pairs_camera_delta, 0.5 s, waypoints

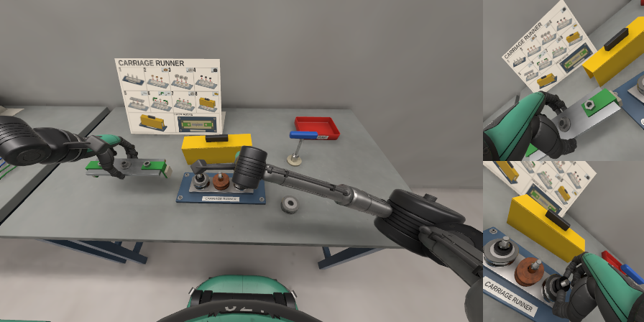R 4 50 508, 1 62 78, 2 -78 62, 13, tips 17 25 106, 18 64 108, 6 44 67, -10 41 60, -22 40 54. L -337 13 472, 1 64 77, -1 77 -64, 52, tips 15 -12 124, 24 -79 125, 7 -79 125, -10 -43 56, -22 -42 51. Base. Camera 1287, 0 -65 -76

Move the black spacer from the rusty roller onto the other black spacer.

R: position x=+1 y=+3 z=+3 rotation rx=-0.2 ry=-0.1 rz=+0.0 grip=-1 thumb thumb_x=+0 thumb_y=+1 thumb_z=-1 index index_x=+0 index_y=-2 index_z=+0 middle middle_x=+0 middle_y=+0 middle_z=+0 ring ring_x=+1 ring_y=-1 ring_z=-1 little little_x=+1 little_y=+0 little_z=-1 | L: position x=+0 y=-1 z=-2 rotation rx=-0.3 ry=+0.1 rz=+0.4 grip=-15 thumb thumb_x=+2 thumb_y=-30 thumb_z=-7 index index_x=-1 index_y=+16 index_z=-3 middle middle_x=-1 middle_y=+15 middle_z=-4 ring ring_x=+1 ring_y=+1 ring_z=+0 little little_x=+0 little_y=+0 little_z=+0 | base forward=+0 left=+0 turn_left=-0.1
